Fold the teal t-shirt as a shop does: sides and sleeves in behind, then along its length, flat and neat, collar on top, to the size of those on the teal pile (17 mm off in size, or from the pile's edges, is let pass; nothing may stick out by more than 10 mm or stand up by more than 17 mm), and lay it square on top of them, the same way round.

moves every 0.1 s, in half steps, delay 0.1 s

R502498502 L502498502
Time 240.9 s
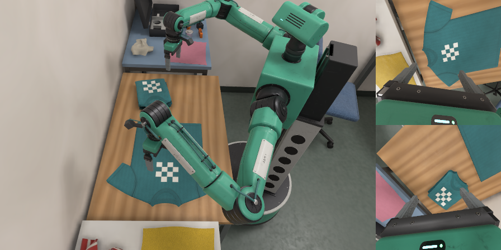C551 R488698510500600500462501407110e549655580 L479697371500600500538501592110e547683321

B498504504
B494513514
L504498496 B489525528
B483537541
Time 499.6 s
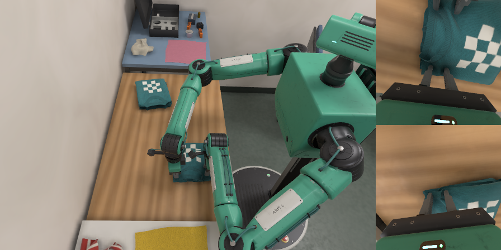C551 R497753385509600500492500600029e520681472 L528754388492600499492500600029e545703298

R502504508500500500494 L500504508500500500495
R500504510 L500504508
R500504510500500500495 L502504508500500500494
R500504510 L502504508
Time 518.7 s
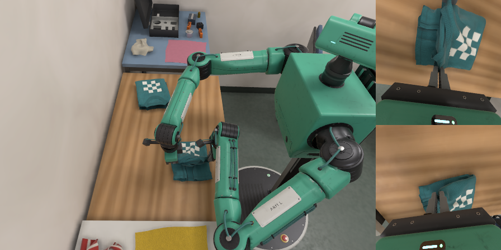C551 R494739393513598512491489599007e518672473 L531740396482598508491490599004e541700301

hold
hold
hold
R500488510 L500488510
R499476520498500502500 L501476520
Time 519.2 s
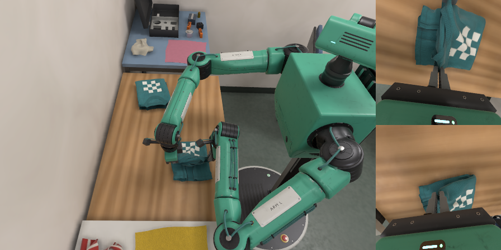C551 R494739393513599511491490599007e518672474 L531740396482598508492490599004e541700301

R497464534 L499464534498500498500
R497456542496500504500 L499456542496500498500
R496448550496500504500 L498450548496500498500e458466559
R496446554496500504500 L498448552496500498500e452442560
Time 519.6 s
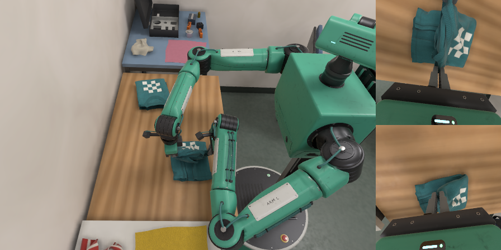C551 R494733399512599510491491599007e518668481 L530734402483598507491491599004e536698308

R494446556496500502500e508466560 L498448556494500498500e450428564
R494446558494500502500 L498448558494500500500e454422568
R496450564494500504500 L498450562494500500500e460422571
R496452566494500504500 L498452564494500498500e466418571
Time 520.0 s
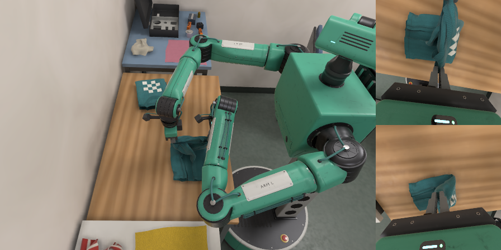C551 R492722410509599506491495599007e520662494 L529723413484599504491495599004e526684322

R494450562492500504500 L498452560494500498500e474420567
R494448552492500504500 L498450550494500500500e482420561
R495444538496500504500 L497446538e490436546
R497436526498498504500e504484514 L497438528498500500500e493444534
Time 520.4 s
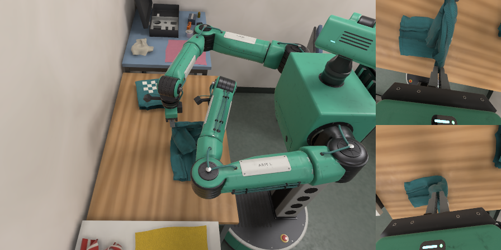C551 R491712423506600501491500600007e524657508 L528713426485599500491499600004e520667336

R497430518498498504500e509472516 L497432518e497432520
R497426516500500504500 L497426516498498500500e501422520
R498422514500500504500 L499422516e503434518
R498420512500500504500 L498422514e506432512
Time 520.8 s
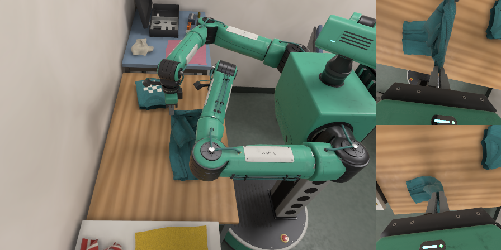C551 R490698428503600500491501600007e526651513 L527699431485599498491500600004e520653342

R494420510500498504500 L494422510e510424504
R492420506500498504500 L492422506500498500500e512432508
R490420502500498502500 L490422504
R490422500500498500500 L488424502500496500500e514444504
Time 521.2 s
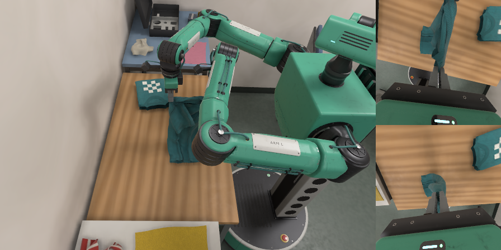C551 R489682430500600500490500599007e528643513 L526683434485599498490500600004e522638345

R488422498500496500500e505444484 L486424502e520430501
R486422498e509436482 L484422503500496502500e520438503
R484424497500496502500e509440478 L484426505500496502500e518448505
R480428497500496500500e509442474 L480428505500494500500e524440507
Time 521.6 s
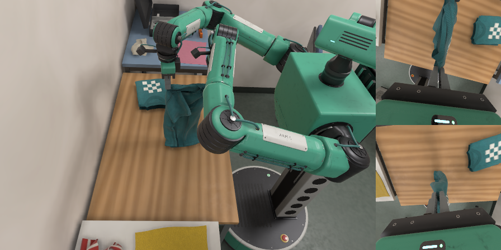C551 R486668431500600500488500599007e529632511 L523669435485599498489500599004e525625345

R474428499500496500500e507450470 L474430505e524444507
R472432499500496502500e507452466 L470434503500496500500
R466440497500496502500e507454462 L466440503500496500500e514470514
R464446497500496502500e503464458 L462446503500496502500e520460513
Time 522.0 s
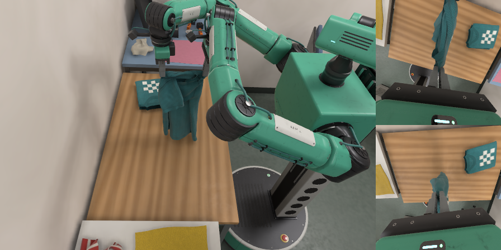C551 R480652431500600500485500599007e531620505 L517653436485599498485500599004e530614347

R468458499500496500500e499480462 L468458503500496502500e518466513
R478468499e499482468 L476468501e510482512
R488482498e501488480 L488482500
R496492498500500502500
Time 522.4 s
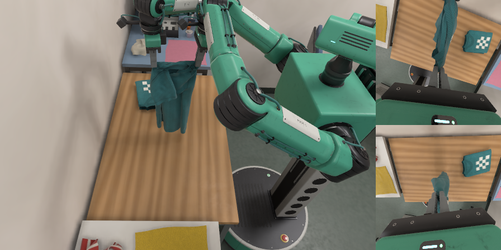C551 R473643431501600499482501598007e532614498 L510644437485599497483500598004e534608350

R502498498
hold
hold
hold
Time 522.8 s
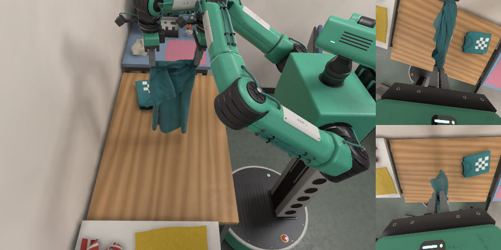C551 R472642431500600500482500598007e532613498 L509643437485599497483500598004e534607350

R502498496
L504498496
R504498496
hold
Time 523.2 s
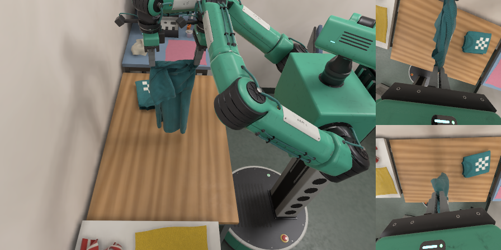C551 R472642430500600500482500598007e532613497 L509643437485599497483500598004e534607350

hold
hold
hold
hold
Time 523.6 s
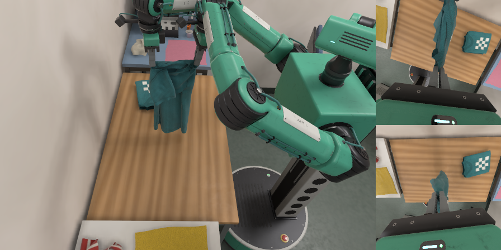C551 R472642430500600500482500598007e532613497 L509643437485599497483500598004e534607350

hold
hold
B500499500
B502493501
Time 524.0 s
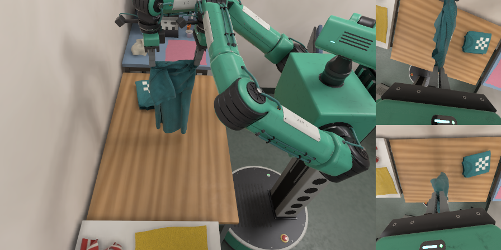C551 R472642430500600500482500598007e532613497 L509643437485599497483500598004e534607350

B506483503
B510471505
L498502508 B514459507
B517450508
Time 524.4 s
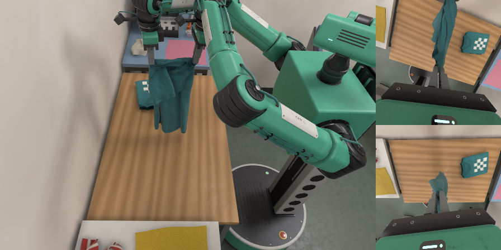C551 R471642434500600500482500598007e529613503 L507643441484599498482499598004e532607355

L502500508498498500500 B520443509
B521439509
L504496498 B522436510
B522437510
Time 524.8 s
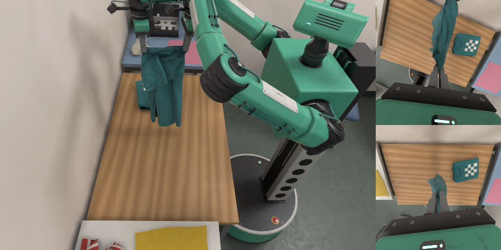C551 R461642454500600500479500598007e518613523 L498643462485599496479500598004e525607376

B521439510
B519444509
B517451508
B514460506
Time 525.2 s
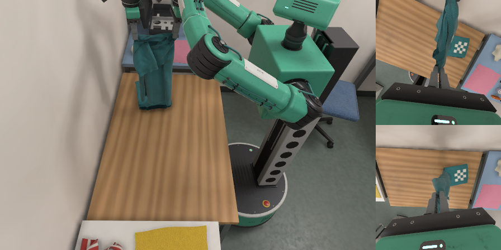C551 R450642474500600499476501597007e506613544 L487643483485599496476501597004e517607397

B510471504
B505483503
hold
hold
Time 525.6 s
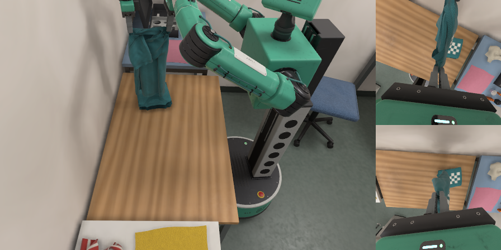C551 R445642485500600499475501597007e499613555 L481643494485599495475501597004e512607408

hold
hold
hold
hold
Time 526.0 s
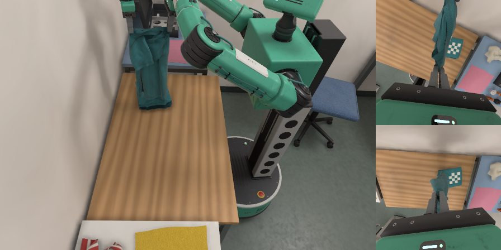C551 R446642483500600500475500597007e500613555 L482643492485599496475500597004e513607408

hold
hold
hold
hold
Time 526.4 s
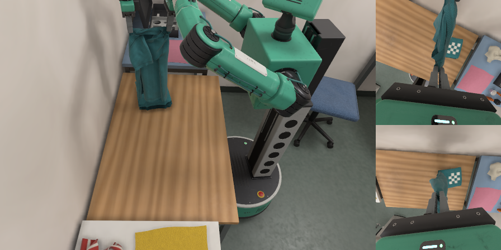C551 R445642484500600499475501597007e499613556 L481643493485599495475501597004e512607409

hold
hold
hold
R506500494 L504500494
